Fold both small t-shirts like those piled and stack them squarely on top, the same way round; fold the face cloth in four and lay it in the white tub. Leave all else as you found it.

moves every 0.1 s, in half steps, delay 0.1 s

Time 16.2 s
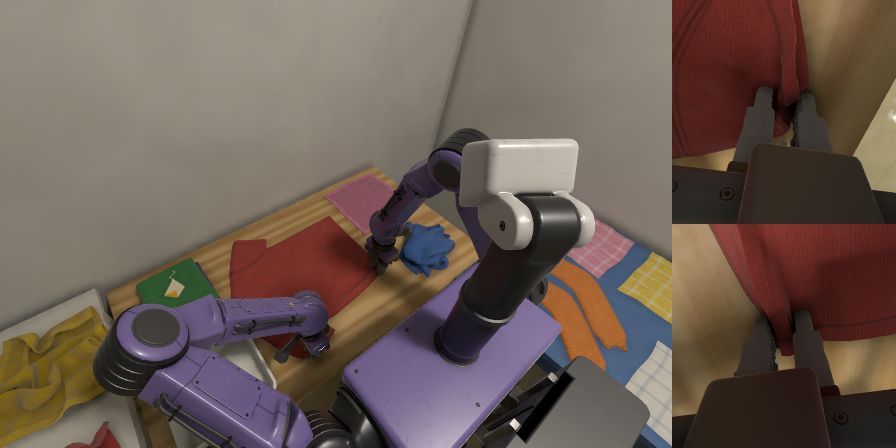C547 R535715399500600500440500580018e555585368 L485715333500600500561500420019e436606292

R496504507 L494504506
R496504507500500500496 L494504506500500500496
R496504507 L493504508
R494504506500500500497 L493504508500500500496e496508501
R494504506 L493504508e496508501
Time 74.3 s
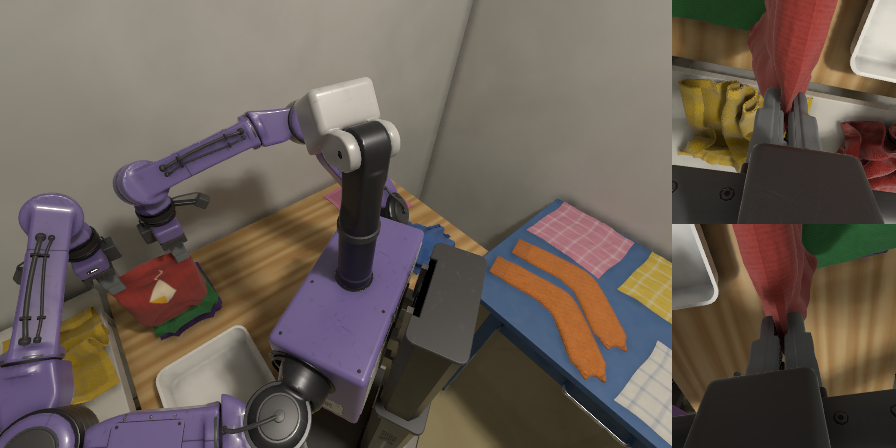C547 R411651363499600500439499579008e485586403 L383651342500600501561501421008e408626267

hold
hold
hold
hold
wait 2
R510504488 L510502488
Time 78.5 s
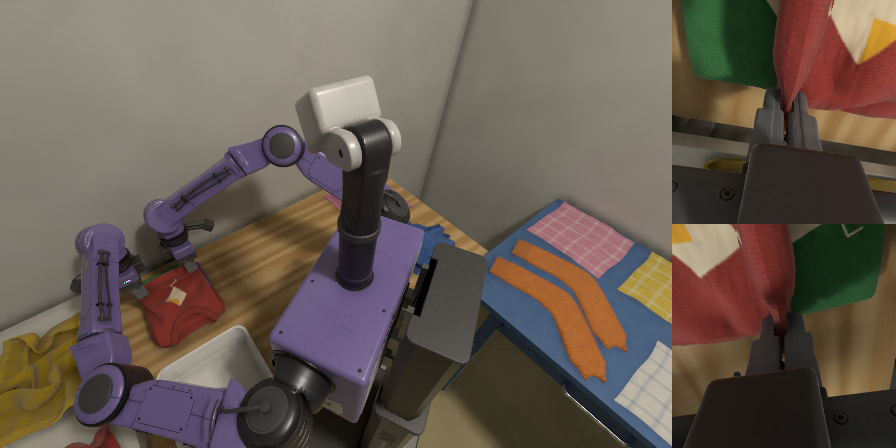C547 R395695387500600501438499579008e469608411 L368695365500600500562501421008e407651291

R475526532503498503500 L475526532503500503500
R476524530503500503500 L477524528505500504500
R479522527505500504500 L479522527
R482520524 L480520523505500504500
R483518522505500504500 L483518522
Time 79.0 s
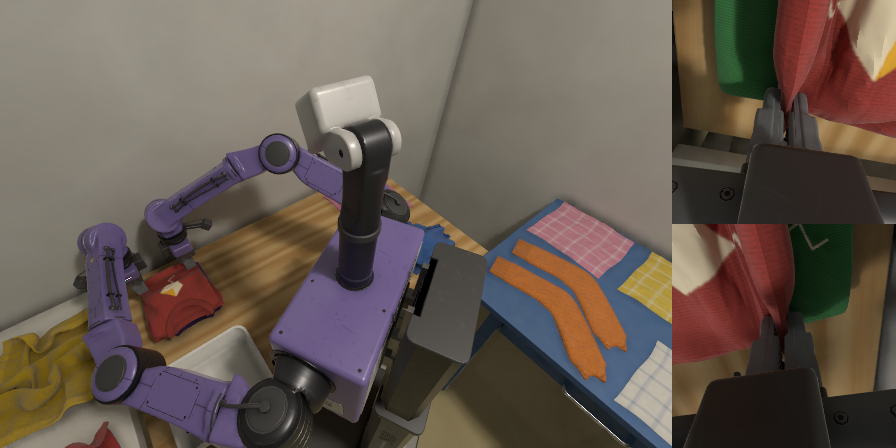C547 R391700392498600503438497579008e467612411 L364700371498600503562503421008e409652298

R485518521 L483516520505500506500
R486514519503498503500 L486514519
R490512514503500503500 L490510514e507508513
R493508508 L493508508503500503500
hold
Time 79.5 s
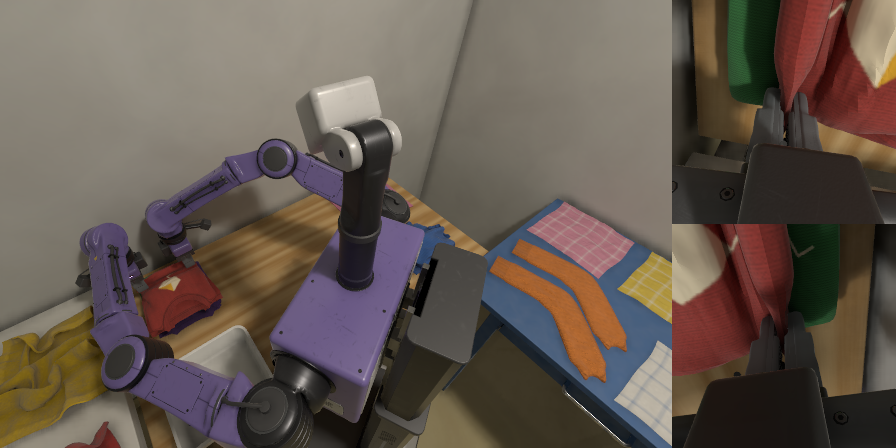C547 R388703396496600505438494578008e466616411 L361703374496600505561506421008e410652303

hold
hold
R499500502
hold
hold
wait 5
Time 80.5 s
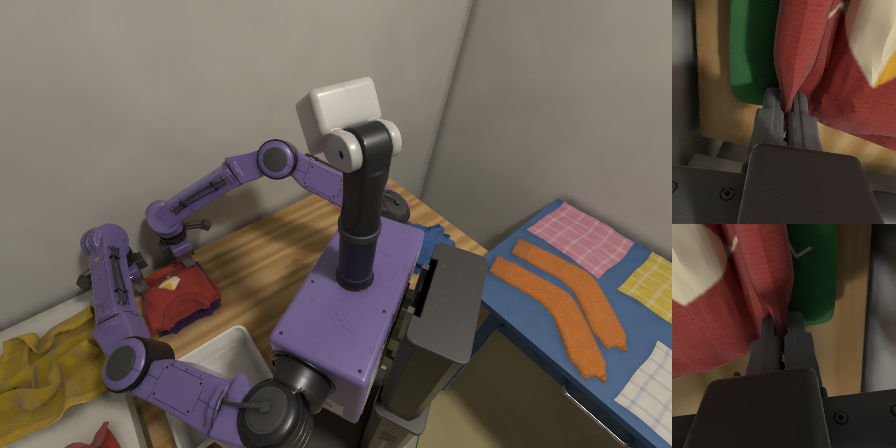C547 R388703396496600505439493579008e466616411 L361703375495600506561507421008e411653302

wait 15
R500500500500500500503 L499500502500500500503
R499500502502500501514 L499500502500500500514
L499500504502500501500
R497500503503500503500 L497500503
R496500505505500504500 L494500505505500504500
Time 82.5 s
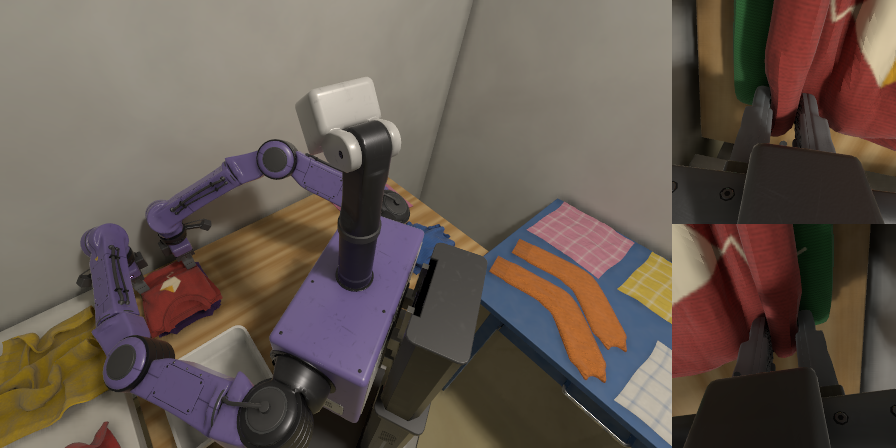C547 R388703396496600506439493579022e466616411 L361703375495600506561508421022e411653303

R493500508506500506500 L493500508506500506500
R490500514508500507500 L490500514510500507500
R486500519512498510500 L488500517512500510500
R483500522514498510500 L483500520514500510500
R483500522515500511500 L482500524514500510500
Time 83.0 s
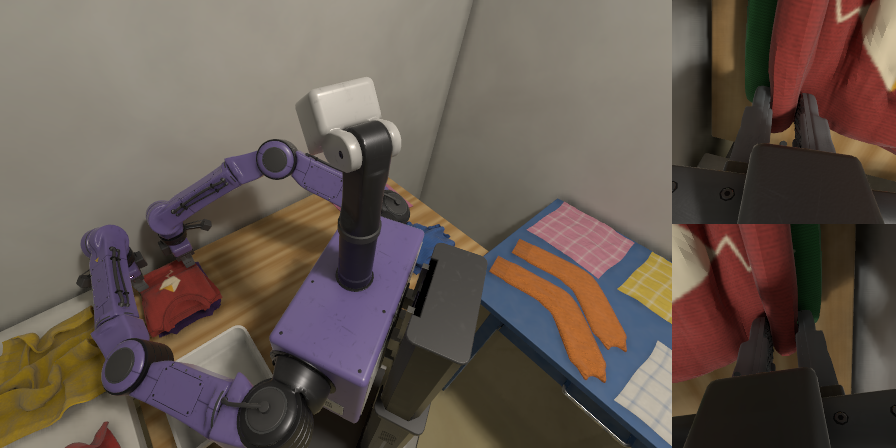C547 R386703399491599512439485578022e466615409 L359703378491599512561515422022e410654301

R483500522514500510500e499498496 L482500524514500510500
R483500520512500510500 L483502522514500510500
R486502519510500509500 L488502517510500509500
R490500514508500507506 L490500512508500507506
R496494507 L494492506
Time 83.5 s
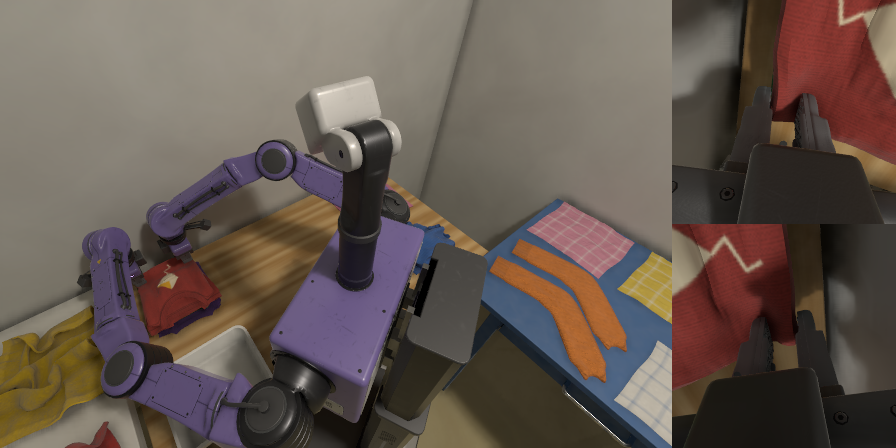C547 R382703403484597520440474576022e465614408 L355703382484597520560526424024e410654300

R499484502501500503508 L496484501502500501506e501500498
R504472501 L499470497e501496498
R506460500500500500506 L501460496500500500506
R508450500 L500450494
R509446497500500500504 L500448492500498500505
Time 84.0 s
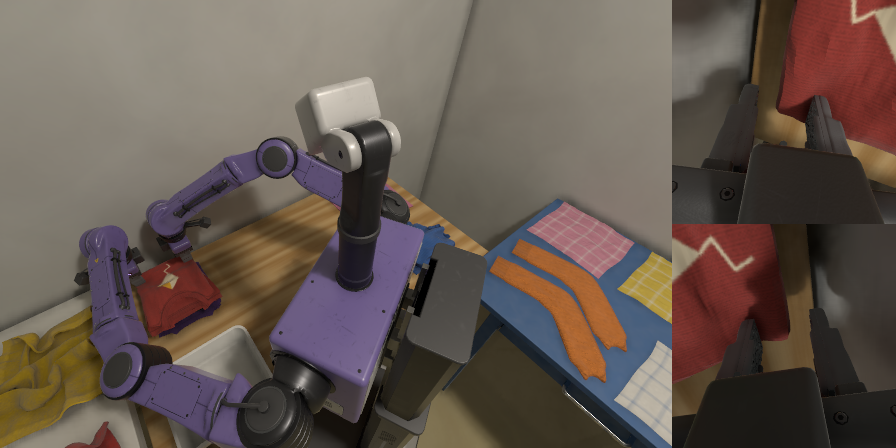C547 R382699404483596522441472575040e467610408 L355699382483596522559527424040e410653300

R513446493 L504446487
R518444489499500497505 L508444481498500499504
R527442479497500497500 L516442469496500499500
R536436471495500494504 L523436459495500496504e488480463
R548434460494500494500 L533434447494500494500e488484457
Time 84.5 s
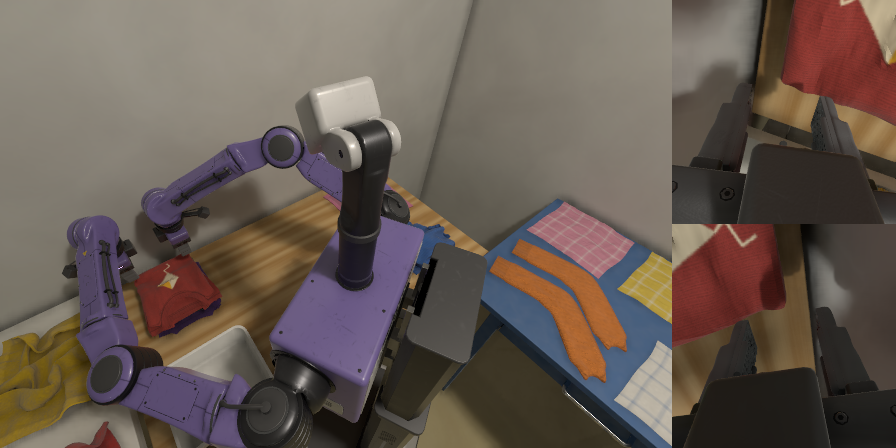C547 R385688402483596521440473576049e471604409 L356688379483596521560527424049e408649297

R554430454492500493504e540452506 L539430441492500493504
R560430447490500493500e542452507 L543430434490500493500
R563430444490500491505 L545430430490500491505
R564432442490500491500 L547432429488500490500
R564434442490500491504 L547434429488500490504
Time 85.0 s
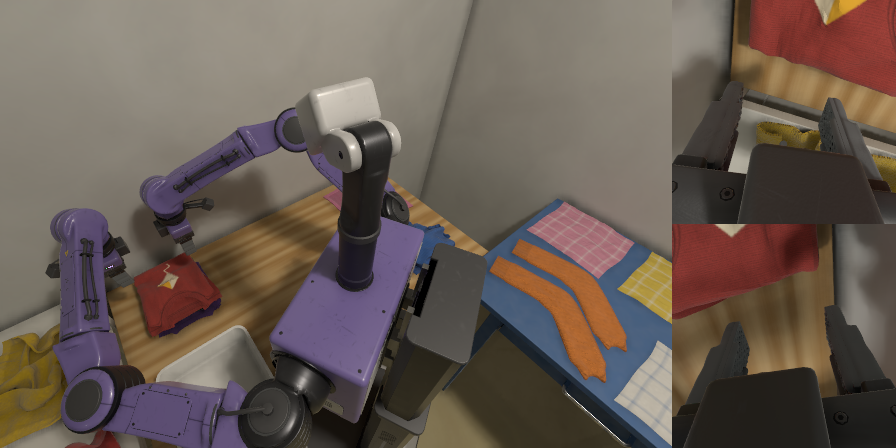C547 R397673392488598515439481577062e481592409 L364673366488598515561520423062e405643284

R561440444490500491500 L546440433488500490500
R558446449490500491504 L542446438490500491504
R550454455490500493500 L536454444492500491500
R540462464492500493500 L531462453492500493500
R527476475 L520476470
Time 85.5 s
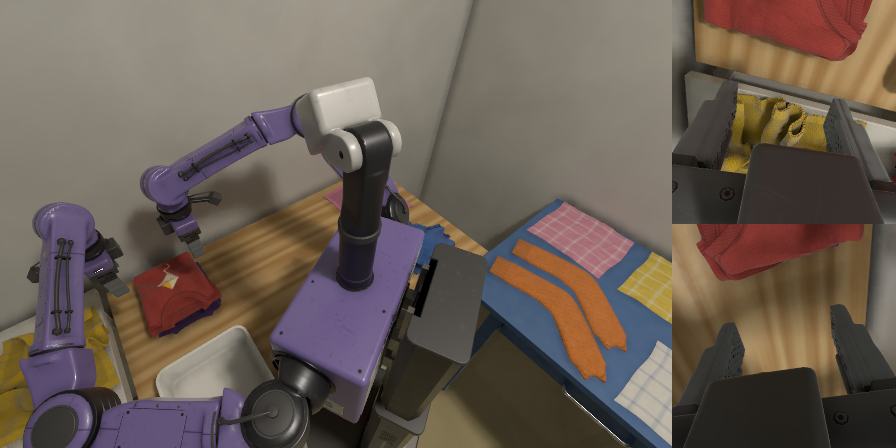C547 R409661381493599508438489578070e488585408 L373661352493599509562511422070e406635273

L510488486
hold
hold
hold
hold
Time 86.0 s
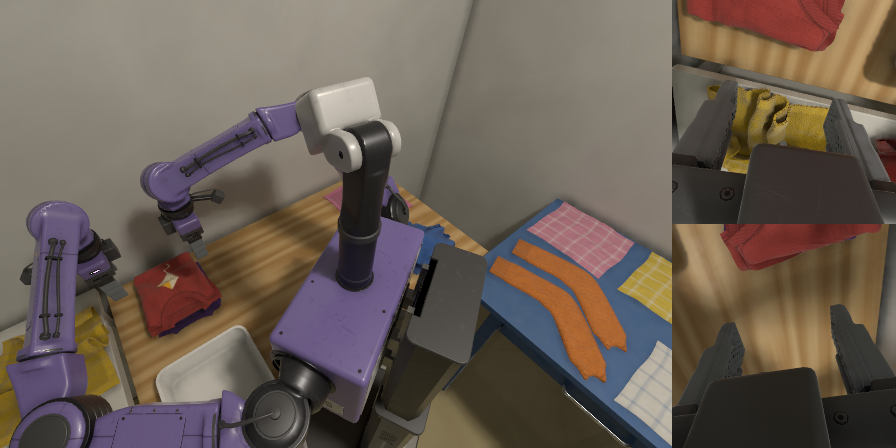C547 R411659379495600507438491578070e489584408 L374659350494600507562509422070e406633272

B498500497
B492500488
B483500473
R506498502 B473501458
L508494502 B465502444
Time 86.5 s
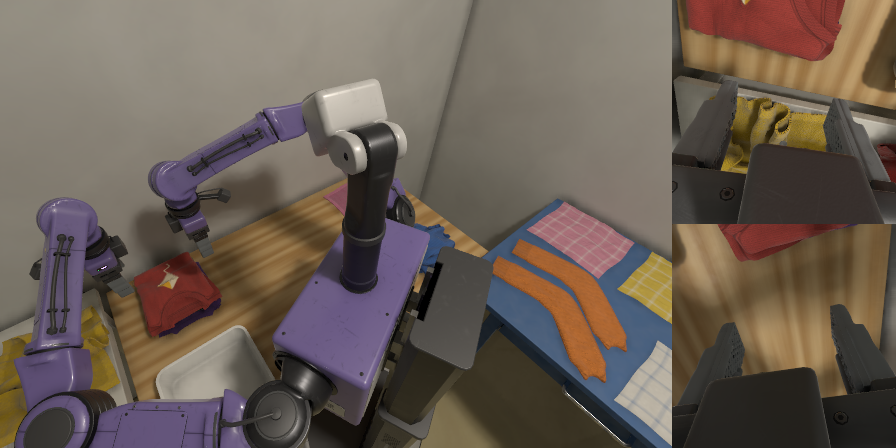C547 R419659382495600507443492582070e499584407 L381660356495600507557508418070e408633277

L508496502500502500500 B458503434
R504498501500502500500 B453503427
R502500501 L502500501 B449504423
B447504419
B447504418
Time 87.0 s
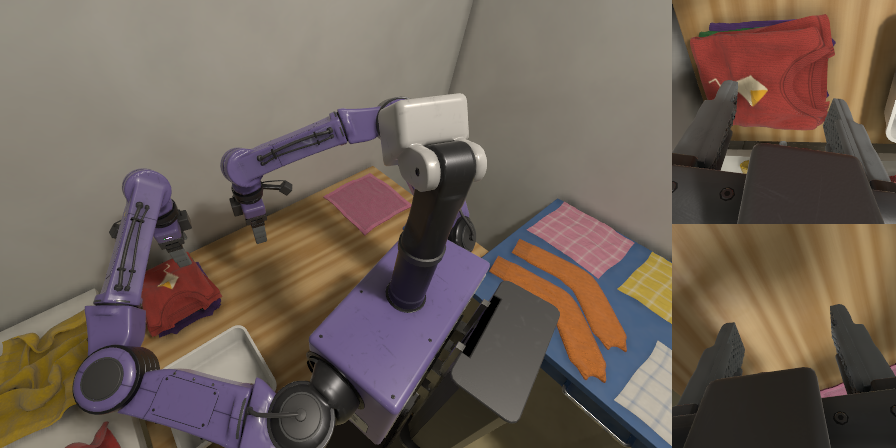C547 R457659394497600508466492594070e540584397 L413659378497600508534508406070e419633294

B449504422
B452504427
B457503436
B464502447
L496500499 B472502459
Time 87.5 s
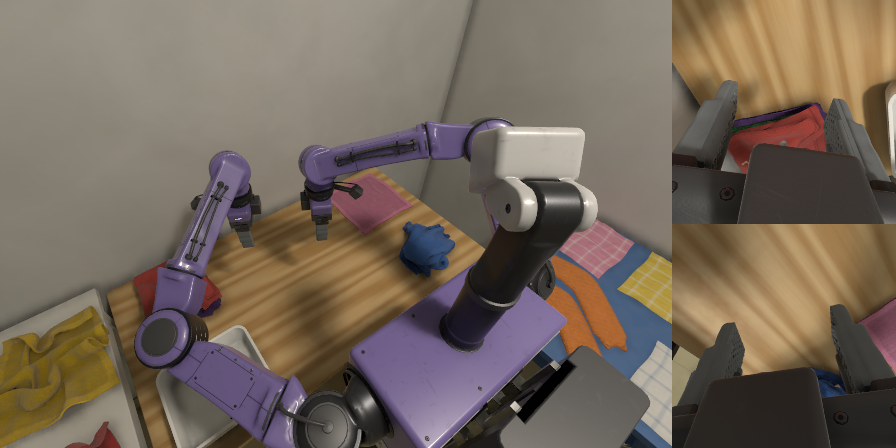C547 R496659394499600508490491599070e576584378 L449659390499600508510508401070e434633308

R496502501 B481501470
R495502503 L496502501 B490501485
R494502500500498500500 L494502500
hold
hold
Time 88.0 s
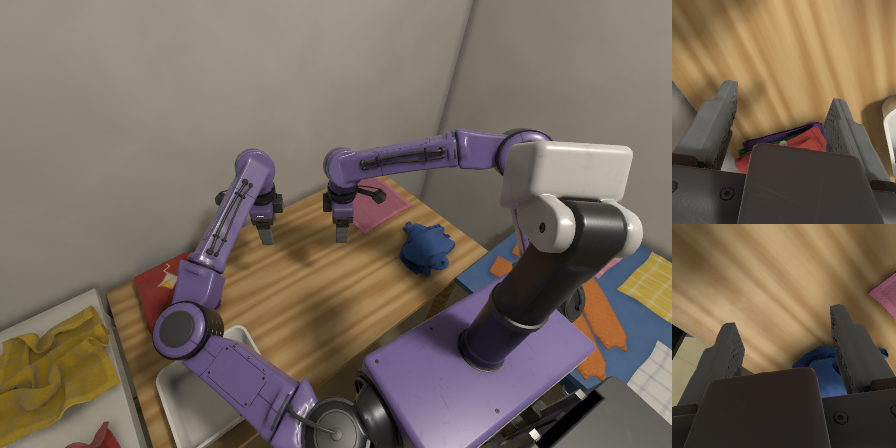C547 R503659393499600509495491599070e584584373 L456659391499600508505508400070e438633310

hold
hold
R515500507500504500500 B500500500
R527500515500508500500
R544502522498514499500
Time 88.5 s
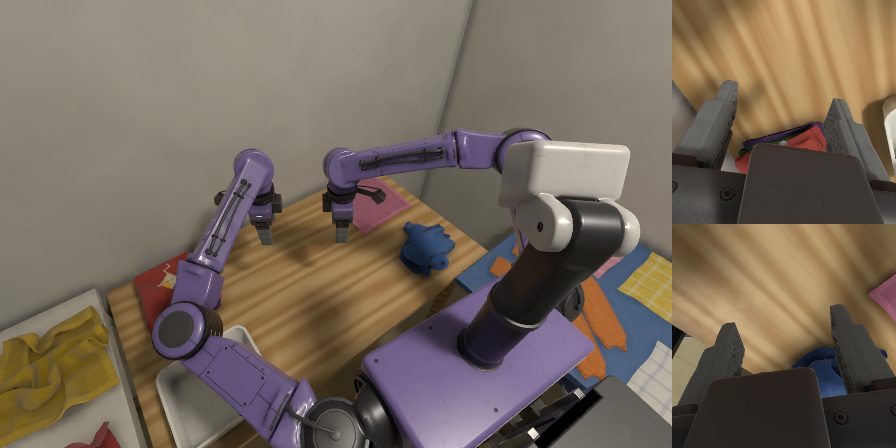C547 R505659394500600509496491600070e585584373 L456659391500600508505508400070e437633310

R555500525498516499497
R563502528498518499500
R567502533498520499500
R571504534498522499500
R577504536498524499500e560494508
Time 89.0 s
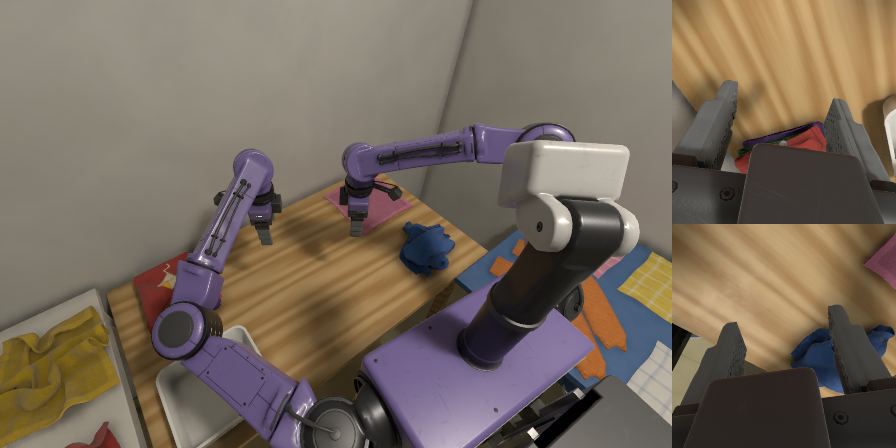C547 R515660399500600508507492599067e592582373 L456659391500600508505508400070e437633310

R581504537497526501500
R582504538497526501500
R582506538498526499500
R581506537498528499500
R577506534498528499500
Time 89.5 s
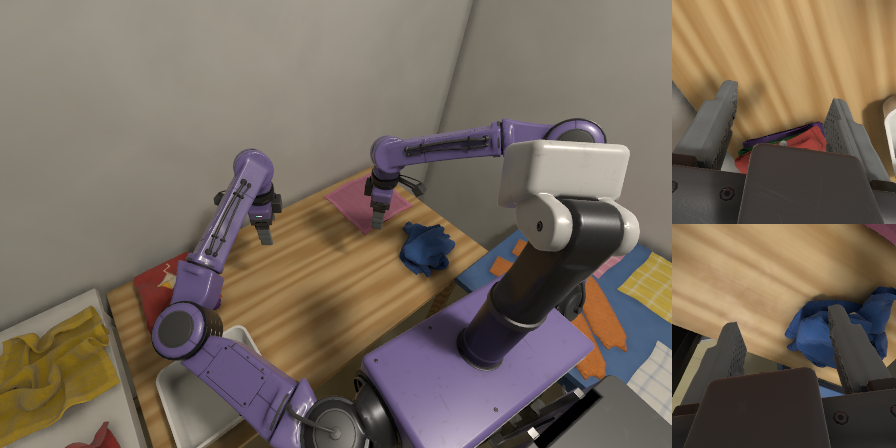C547 R534661408501600506527494596067e607581374 L456659391500600508505508400070e437633310

R575506534498530499497
R576506532498530499500
R576508532498530499500e551506497
R578510532497530501500e553508498
R580512533497528501500e553510498
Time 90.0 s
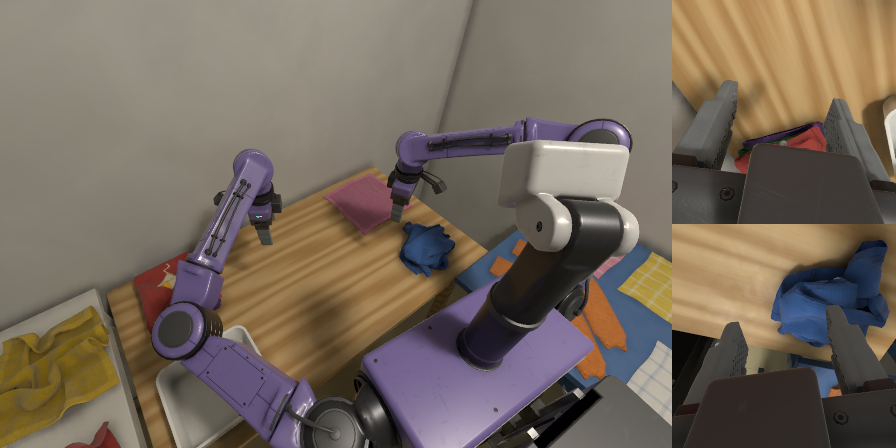C547 R549662414501600504547496588064e618581373 L456659391500600508505508400070e437633310

R584516534497528501500e552508495
R584516534498528499500e550510494
R584518532498528499500
R584518532498526499500
R582518532497524501500
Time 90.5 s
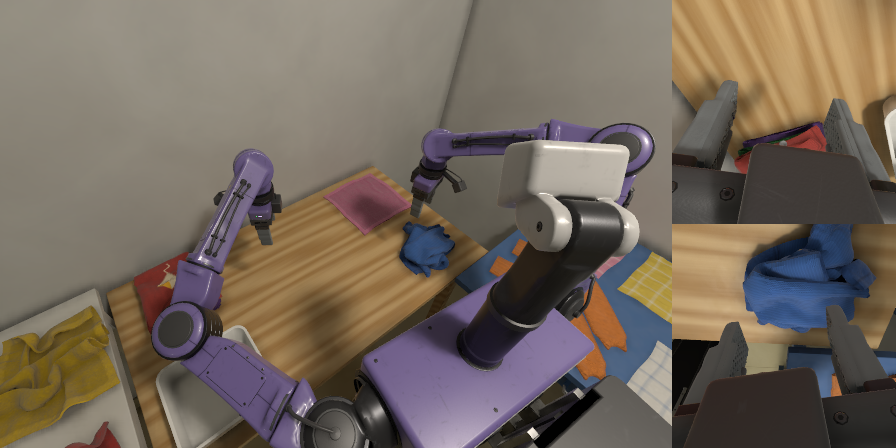C547 R567666421501600502564498577064e629583372 L456659391500600508505508400070e437633310

R581518529497524501497
R575518527497522501500e558530503
R571518526498520499500e580560518
R564518524500518500500e595588531
R558516522500516500500e593600531
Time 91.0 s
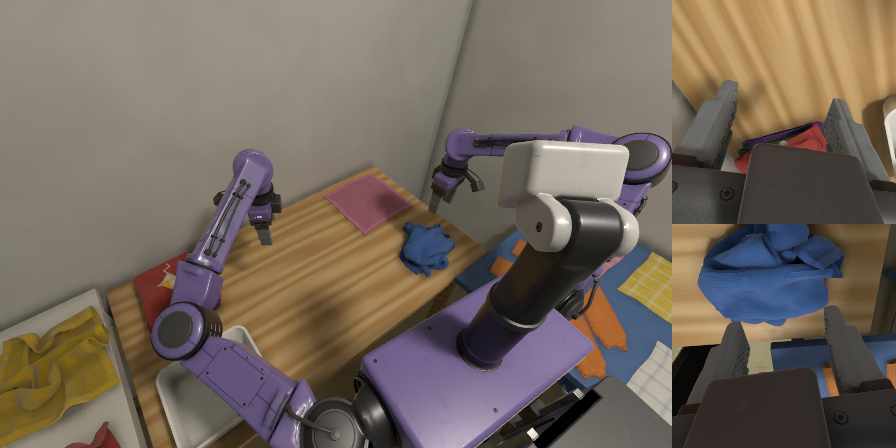C547 R582669427500600500575500566061e643592373 L456659391500600508505508400070e437633309

R549514519500514500500e575592523
R538510514500512500500e554576516
R523506507e531548509
Re515524505
hold
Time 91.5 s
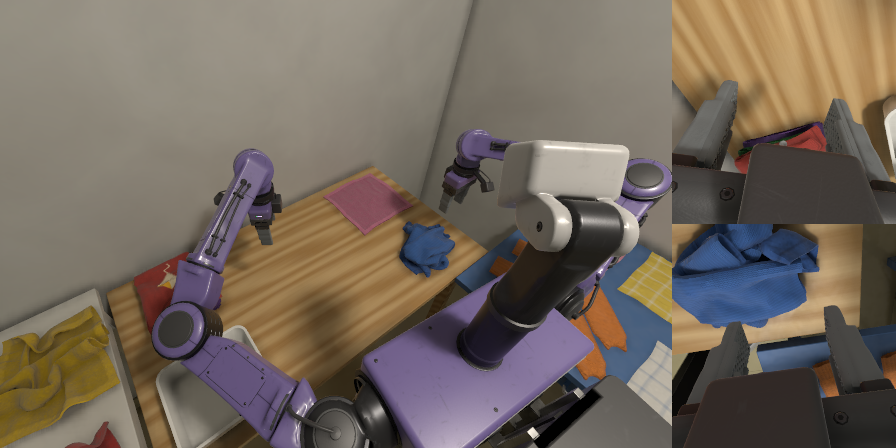C547 R590671430499600500580501560061e654606376 L456659391500600508505508400070e437633310

hold
hold
R494502505 L511502497500494500500
R491504508 L525504495500490500500
R486506512 L537504495500484500500
R485506514 L546506493498482499500
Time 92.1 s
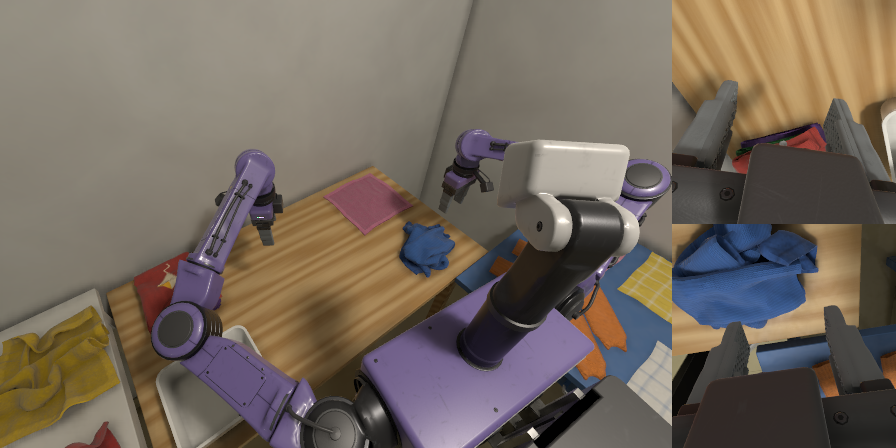C547 R589672430500600500580500560061e653606377 L457659390499600508507508401070e437632309

R482508517 L554506494498478499500
R482508517500500500503 L561508492498476499503
R480510519 L566510491498474499500e509490511
R478512518 L569512492498472499500e512492516
R477512520 L573512493498470499500
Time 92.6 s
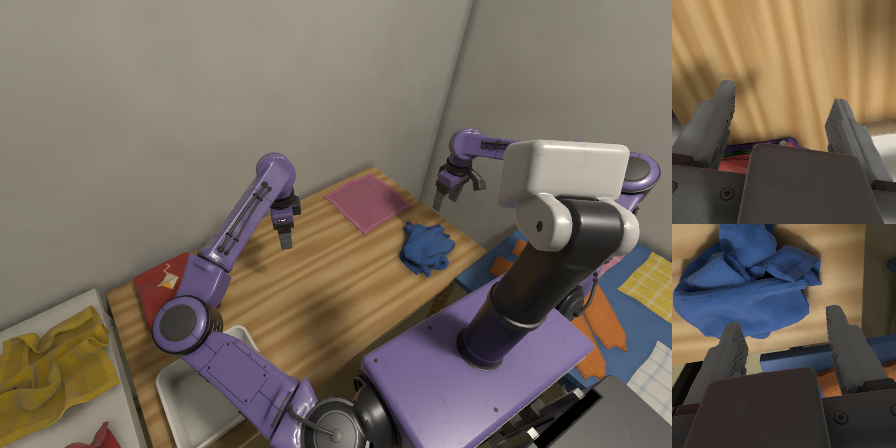C547 R585674434500600500580500560064e647604381 L470661389498600507524507403073e439629311

R475514520 L575512494498470499500
R475514520 L578514493498468499500
R476514518 L576514492498466499500
R478514516 L573514493499464497500
R479514514 L573514495501464498500e524484524
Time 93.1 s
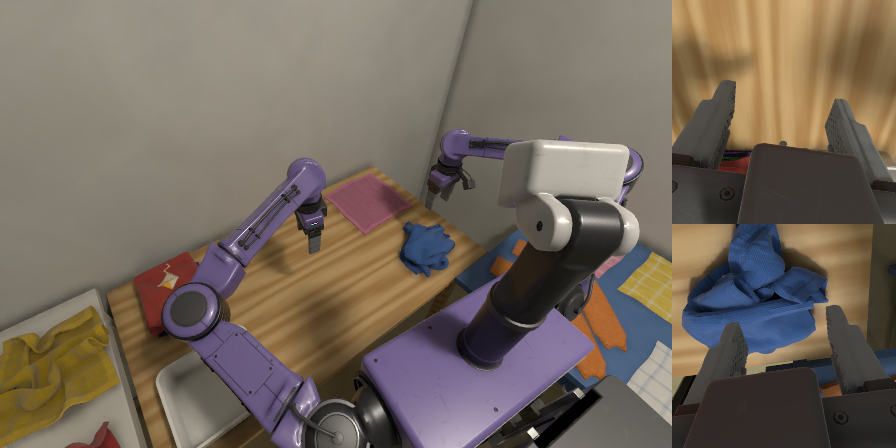C547 R580677438500600500580500560064e641603385 L485664387497600505546506411073e443625316

R479514512 L573516495499464497500e527484527
R480514511500500500503 L573516495498464499500e530486530
R482516509 L573516495498462499500e531482528
R482516509 L576518496499462497503e533484529
R483518507 L578520499499462497500e537484530
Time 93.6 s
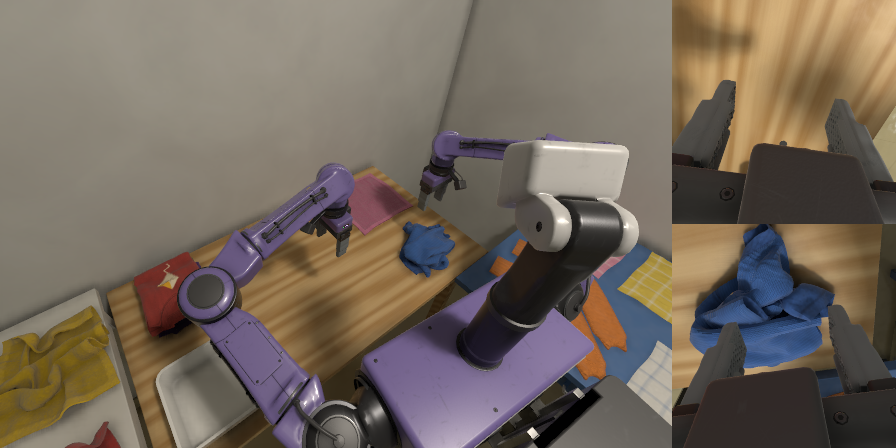C547 R576679440500600499580500560067e637603387 L499667387496600504566505425073e448622320

R481520507 L578520499499462497500e541484531
R482522505502500501500 L578522499499460497500e544484533
R482522505 L580522499501460498500e545484531
R482522505 L580524499501460498500e549486532
R482522503500500500503 L580524499501462498500e551490532
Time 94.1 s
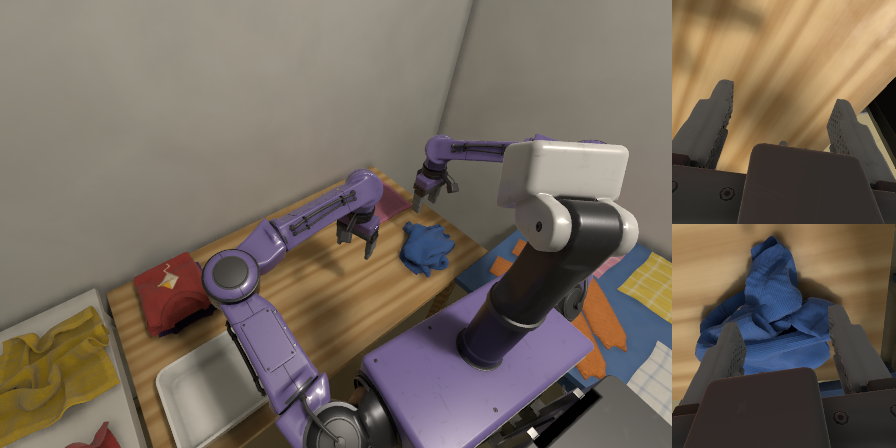C547 R572684442500600500580500560067e633604390 L517672386497600502586504449076e459618328

R482524503 L579524501499462497500e553490531
R485522502 L579524503499464497500e554492529
R485520502 L577524503499464497500e554494527
R489518501 L575524502501464498500e554498527
R489516501 L572524503501466498500e554496523
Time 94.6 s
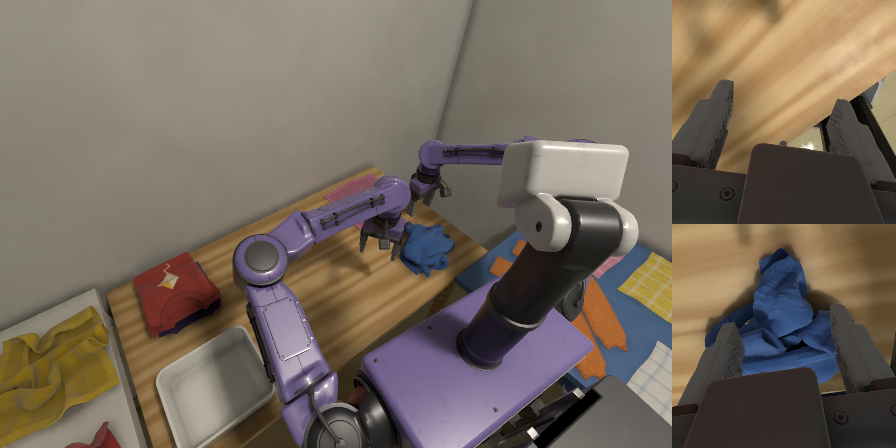C547 R569688442500600500580500560070e630605392 L531676387497600500596503471076e468616333

R491512501 L568524502501466498503e554498523
L568526504501468498500
L568524504501470498500
L569526507501472498500
L569528509501474498500
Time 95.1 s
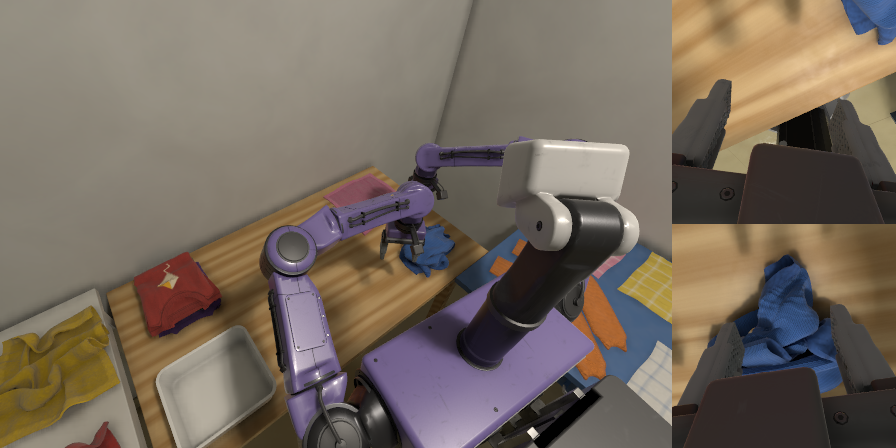C547 R568691443500600500580500560070e628605393 L547682387498600500600502497079e482616339

L569528509501476496500e558512516
L567528508501478498500e558520516
L561526506501480498500
L556524507501482498500
L546520506503484499500e541516509
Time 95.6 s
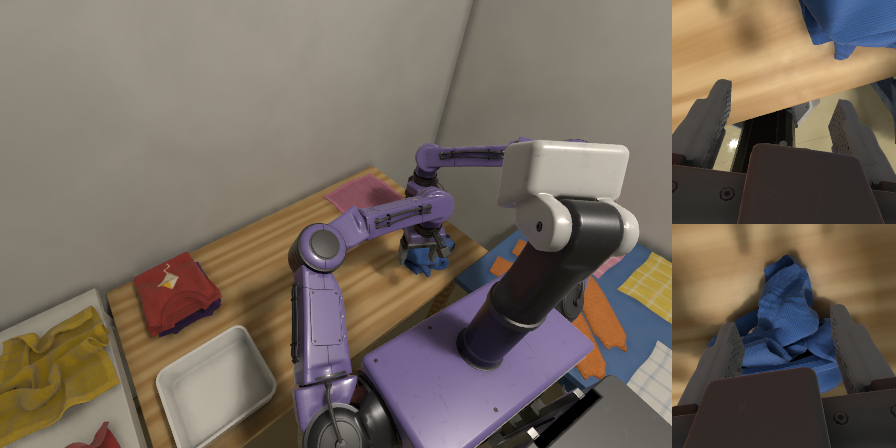C547 R568691443500600500580500560070e628605393 L561688389499600499599501513079e495619342

L536516505503486499500e529518507
L522510503e517516505
hold
hold
hold
